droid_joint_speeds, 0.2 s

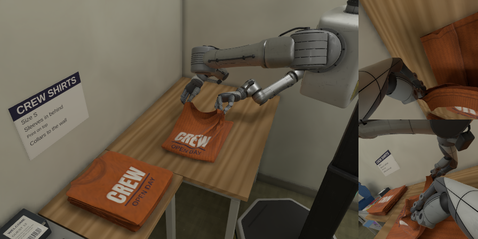R joints 29 34 -75 99 2 -1 106, 463 96 136, -33 85 -41, 92 39 7, 0, tips 16 38 135, 25 50 134, 7 53 136, -12 51 131. L joints 72 20 -98 77 54 -96 34, 641 155 136, -24 88 -42, -73 11 67, 0, tips 18 -46 134, 27 -55 136, 5 -53 135, -11 -51 132. Torso joints 854. Base. Camera -167 1043 854, 57 -59 -56, -72 -70 0

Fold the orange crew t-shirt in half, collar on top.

[-0.01, -0.02, 0.00, -0.03, 0.00, 0.01, -0.01, 1.00, 0.000, 0.000, 0.000, 0.000, 0.000, 0.000, 0.000, 0.000, 0.000, 0.000, 0.000, 0.000, 0.02, 0.00, -0.06, -0.01, 0.03, 0.05, 0.02, 1.00, 0.000, 0.000, 0.000, 0.000, 0.000, 0.000, 0.000, 0.000, 0.000, 0.000, 0.000, 0.000, 0.009, 0.000, 0.000, 0.00]
